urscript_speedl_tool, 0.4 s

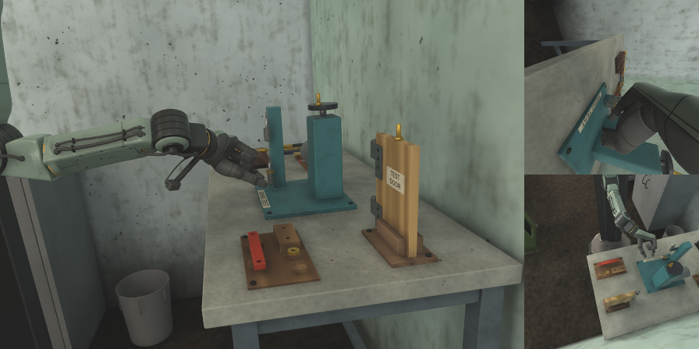R -30 260 878, 79 61 12, -12 -4 99, 16, tips 19 32 149, 20 81 150, 8 53 89, -13 48 80. Camera 339, -2 27 96, 100 8 0

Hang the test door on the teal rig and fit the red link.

speedl(in_tool([-0.007, -0.098, 0.009, 0.43, 0.21, 0.31]), a=5)
rq_move(220)
set_thumb([0.000, 0.000, 0.000])
set_index([0.000, 0.000, 0.000])
set_middle([0.000, 0.000, 0.000])
set_ring([0.000, 0.000, 0.000])
